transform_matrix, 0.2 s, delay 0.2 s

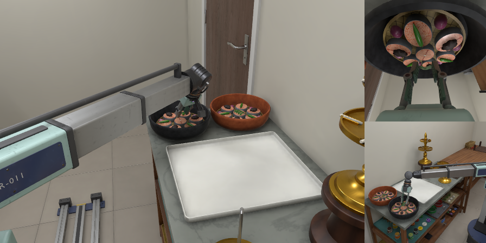R 758 -599 81, 50 19 -85, -35 94 0, 31. Base. Camera -326 -384 647, 86 -17 -48, -21 -98 -3
matrix: -0.793 -0.352 0.497 0.758 -0.297 0.936 0.189 -0.599 -0.532 0.003 -0.847 0.081; gripper: 0.031
base: 0.000 0.000 0.000

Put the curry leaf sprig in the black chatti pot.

matrix: -0.793 -0.351 0.498 0.759 -0.297 0.936 0.188 -0.599 -0.532 0.002 -0.847 0.053
